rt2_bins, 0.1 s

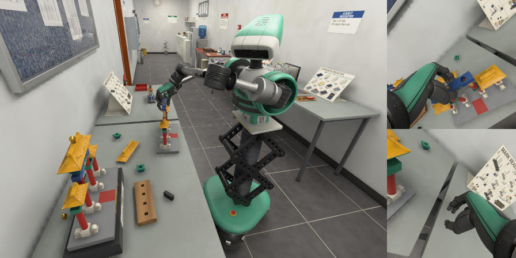R 498 -425 83, -1 0 -100, 100 -9 -1, 25, tips 15 27 124, 24 67 125, 7 66 125, -10 40 66, -21 39 59. L 512 -146 249, 1 1 -100, -99 13 -1, 19, tips 14 -30 124, 23 -64 125, 6 -64 125, -10 -43 56, -22 -41 51. Base. Camera 584 909 672, -21 -84 -50, -98 22 3

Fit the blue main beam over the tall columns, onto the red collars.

0 128 128 128 128 128 128 189 128 128 128 128 128 128 128 128 128 128 128 128 128 128 128 128 128 127 128 128 128 243 128 128 128 128 128 128 128 128 128 128 128 128 128 128 128 128 128 128
